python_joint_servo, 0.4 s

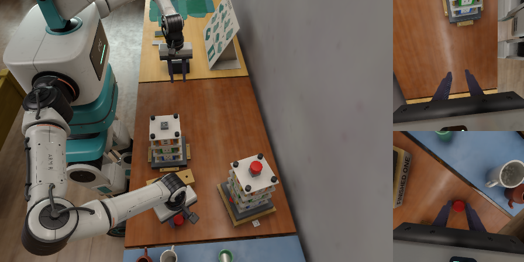R joints 92 79 -125 111 -103 60 -83, 346 -411 26, 0 0 -100, -88 -47 0, 44. L joints 92 43 -94 119 -90 87 -14, 380 150 179, 0 0 -100, -100 1 0, 41. Torso joints 384. Base. Camera 391 -721 931, 5 61 -79, 100 -9 -1
right.servo_j([1.608, 1.381, -2.173, 1.938, -1.791, 1.046, -1.447])
right.gripper.move(0.044)
left.servo_j([1.607, 0.743, -1.648, 2.083, -1.574, 1.514, -0.237])
left.gripper.move(0.041)
torso.move(0.384)
base.move(0.000, 0.000, 0.000)

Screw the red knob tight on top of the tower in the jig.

right.servo_j([1.626, 1.400, -2.159, 1.961, -1.786, 1.079, -1.449])
right.gripper.move(0.028)
left.servo_j([1.607, 0.744, -1.648, 2.085, -1.574, 1.514, -0.237])
